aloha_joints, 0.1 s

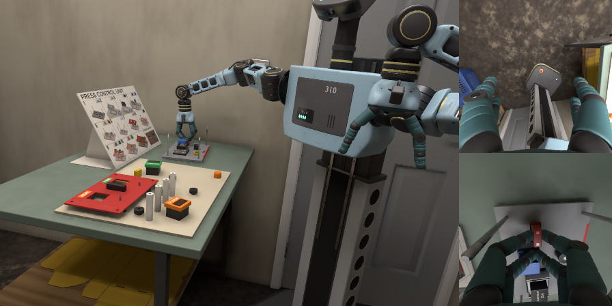R joints 72 113 -102 68 -70 72 -8, 135 -712 845, -6 9 -99, -74 67 10, 5, tips 19 -8 129, 19 13 130, -19 5 130, -19 -5 130. L joints 129 85 -96 133 -63 112 -9, 300 301 1091, 0 0 -100, 48 -88 0, 112, tips 19 66 131, 19 -66 131, -19 -66 131, -19 66 131. Torso joints 669. Base. Camera 896 601 1237, -59 -76 -28, -80 59 9
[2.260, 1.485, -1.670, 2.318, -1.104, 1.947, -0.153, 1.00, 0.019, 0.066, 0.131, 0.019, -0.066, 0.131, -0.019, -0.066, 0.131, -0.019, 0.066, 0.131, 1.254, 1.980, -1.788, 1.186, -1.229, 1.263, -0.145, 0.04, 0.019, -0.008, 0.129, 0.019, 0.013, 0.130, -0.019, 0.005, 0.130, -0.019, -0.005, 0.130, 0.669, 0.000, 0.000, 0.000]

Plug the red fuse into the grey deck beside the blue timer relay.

[2.261, 1.478, -1.669, 2.316, -1.102, 1.946, -0.149, 1.00, 0.019, 0.066, 0.131, 0.019, -0.066, 0.131, -0.019, -0.066, 0.131, -0.019, 0.066, 0.131, 1.260, 1.961, -1.824, 1.169, -1.211, 1.237, -0.155, 0.00, 0.019, 0.016, 0.115, 0.019, -0.025, 0.103, -0.019, -0.029, 0.102, -0.019, 0.029, 0.103, 0.668, 0.000, 0.000, 0.000]
